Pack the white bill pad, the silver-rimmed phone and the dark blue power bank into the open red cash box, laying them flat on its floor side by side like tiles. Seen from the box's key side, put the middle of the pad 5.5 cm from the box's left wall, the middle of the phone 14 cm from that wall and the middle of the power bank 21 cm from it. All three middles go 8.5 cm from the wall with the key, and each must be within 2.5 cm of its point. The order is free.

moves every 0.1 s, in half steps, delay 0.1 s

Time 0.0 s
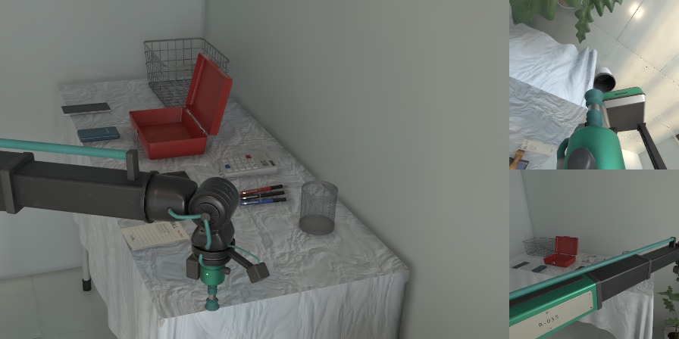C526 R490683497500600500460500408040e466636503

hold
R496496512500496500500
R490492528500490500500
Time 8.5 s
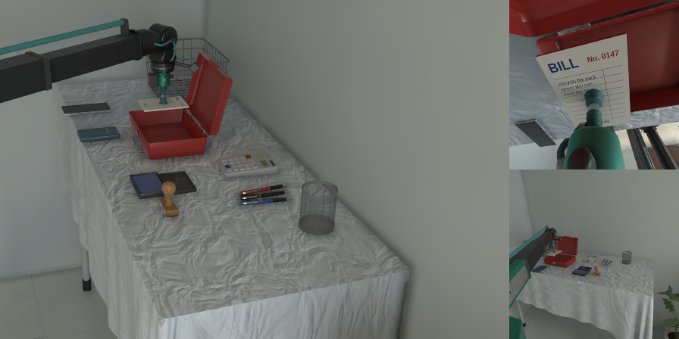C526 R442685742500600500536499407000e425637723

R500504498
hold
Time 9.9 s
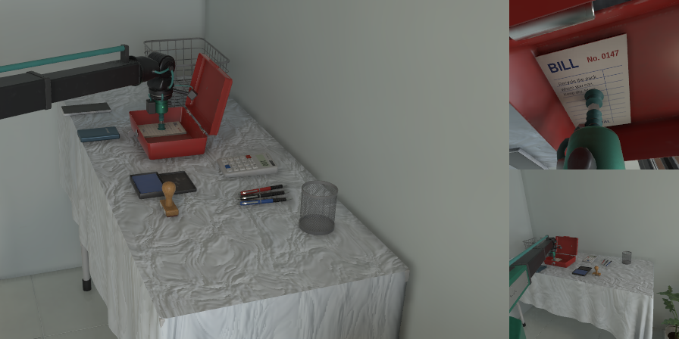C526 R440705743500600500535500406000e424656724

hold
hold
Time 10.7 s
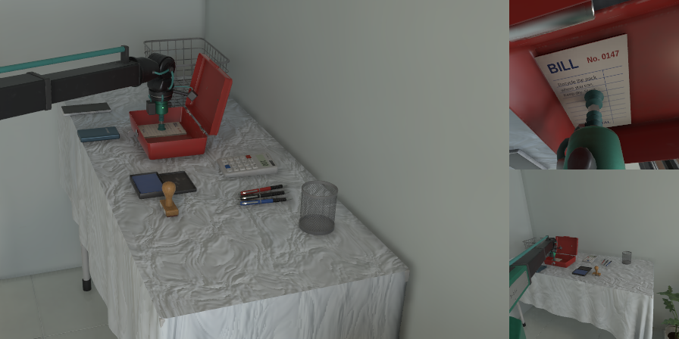C526 R440706743500600500535500406040e424656724

R500496500
R500492500
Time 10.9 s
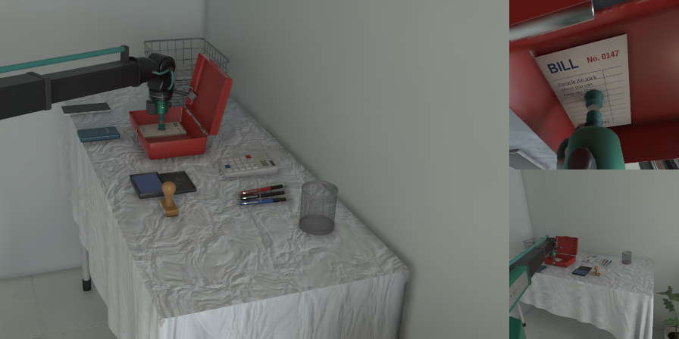C526 R440706743500600500535500406040e424656724

R500480500
R500464500
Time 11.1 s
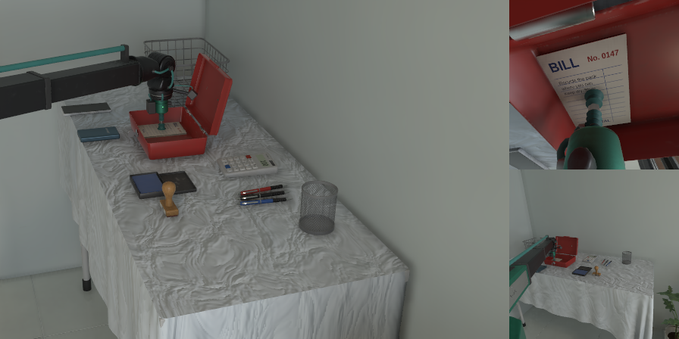C526 R440705743500600500535500406040e424656724

R498444500
R496426502
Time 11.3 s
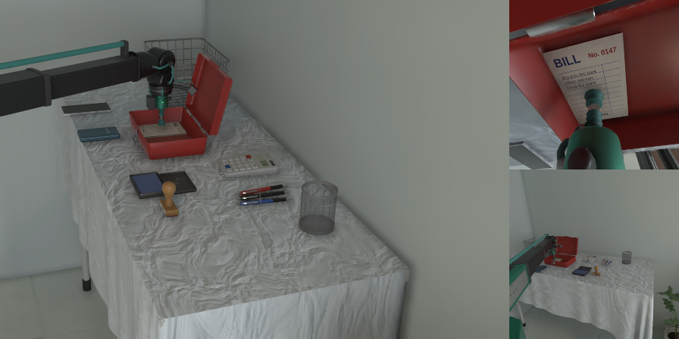C526 R440700743500600500535500406040e424653724

R480420512
R456422526
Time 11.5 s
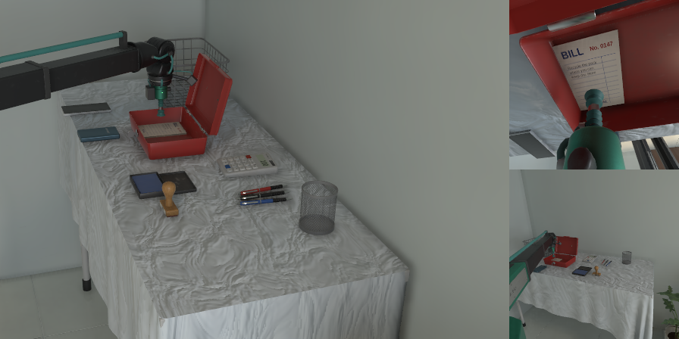C526 R440692743500600500535500406040e423646724

R430442541
R416468551
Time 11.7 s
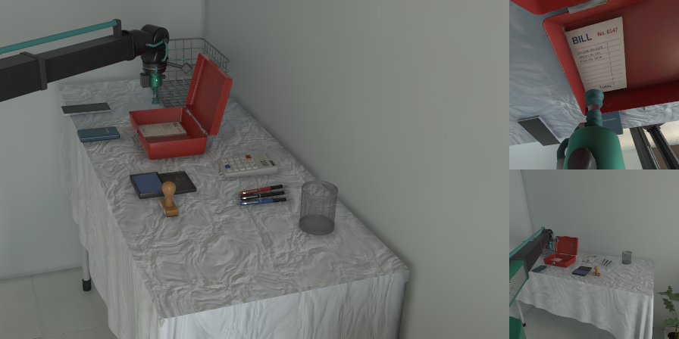C526 R434684746500600500535500406040e420639726

R408490555500498502500
R406498557
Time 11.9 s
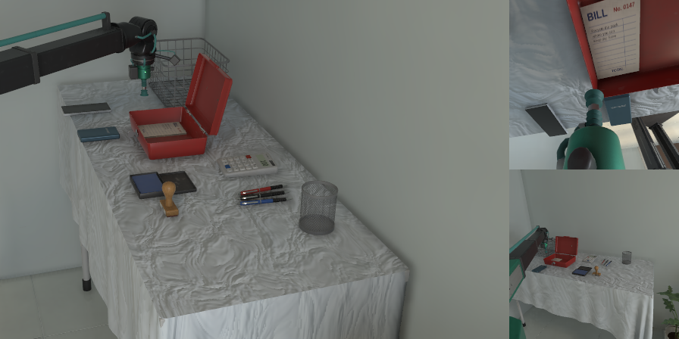C526 R425682752500600500535500406040e412635731

R404500559
R404500557
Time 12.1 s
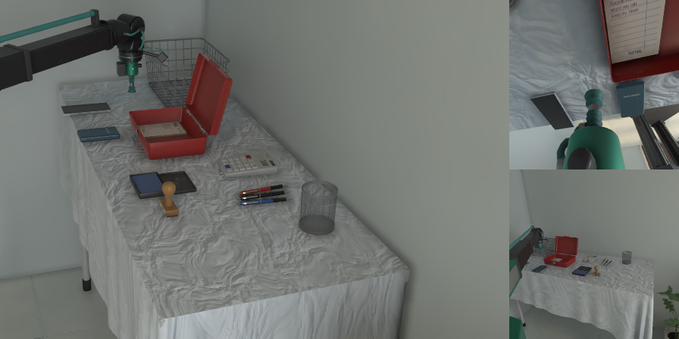C526 R415682758500600500536500407040e403635736

R406500557
R406500557
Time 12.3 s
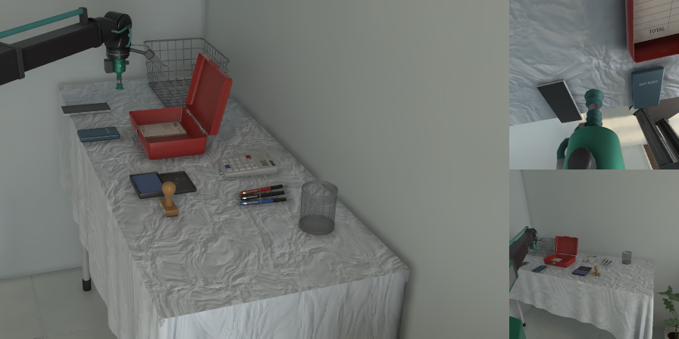C526 R404682764500600500536500407040e394635741

R406504557
R408512555500498500500
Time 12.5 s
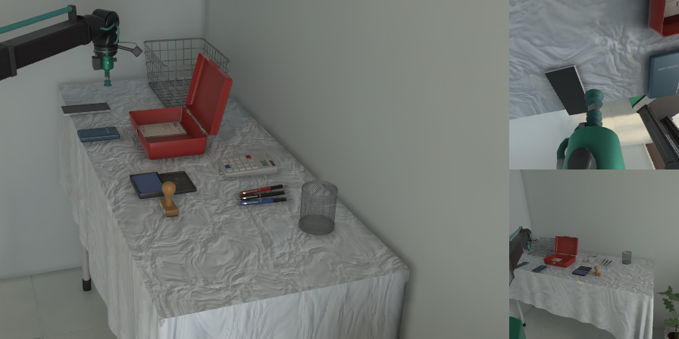C526 R395682770500600500536500407040e385635747

R420528549
R436546539
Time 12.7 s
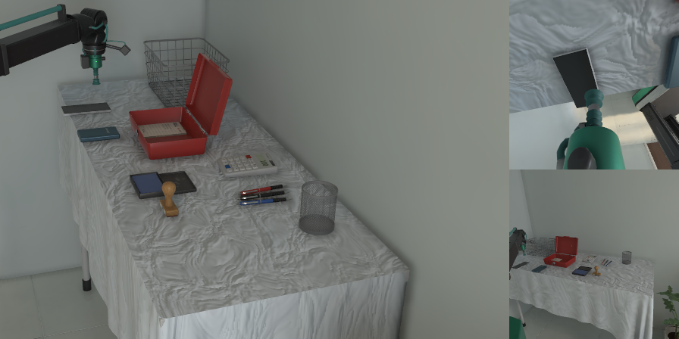C526 R385684776500600500537500407040e376636752

R458554526
R478550512
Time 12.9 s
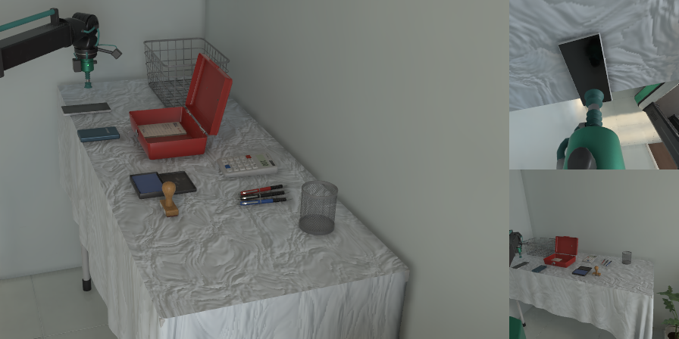C526 R379689779500600499537499407040e370640756

R492536504
R498526502
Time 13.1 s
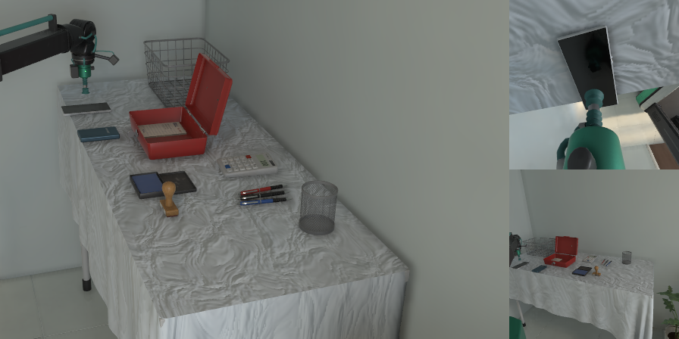C526 R377694780500600499537500407040e367645757

R500514502
R500506500
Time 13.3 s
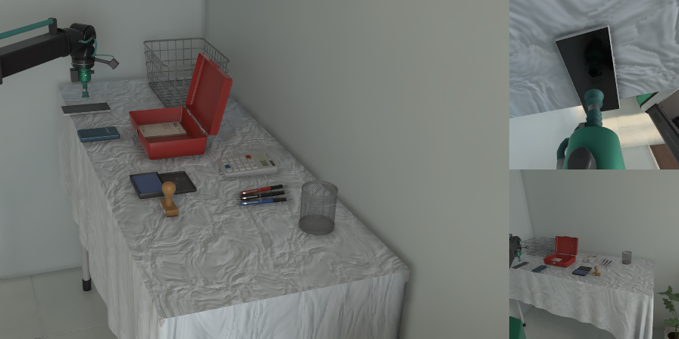C526 R377697780500600500537500407040e367648758

hold
hold
